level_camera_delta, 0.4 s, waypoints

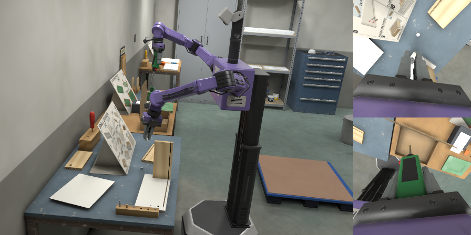R -102 412 2292, 1 100 -1, -45 1 89, 46. L -103 672 1598, -22 98 5, 94 19 30, 13. Base. Camera 878, 2 33 94, 100 -7 0

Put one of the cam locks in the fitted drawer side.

R500499500500500500490 L539581482441509502487
